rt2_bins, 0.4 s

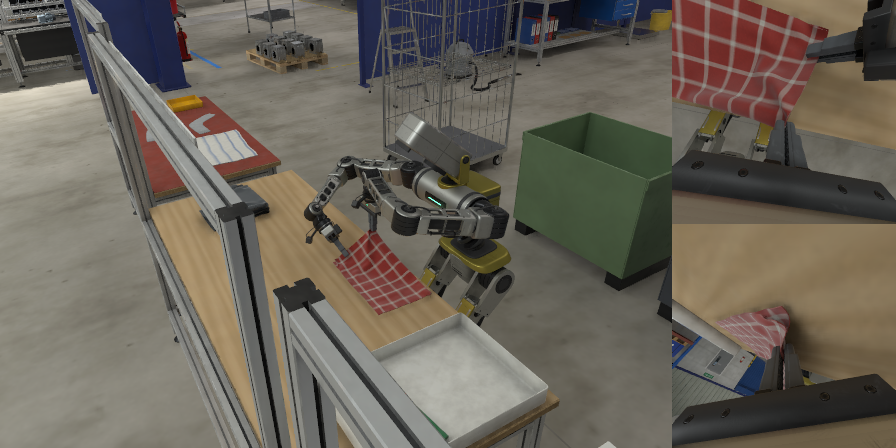R 386 -189 838, -25 73 -63, -42 -67 -61, 5. L 278 -158 936, 0 0 -100, 0 -100 0, 2. Base. Camera 1164 1312 1977, -38 -77 -51, -88 48 -6

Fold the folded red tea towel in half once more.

0 133 127 127 128 128 128 238 128 128 128 128 128 128 244 128 128 128
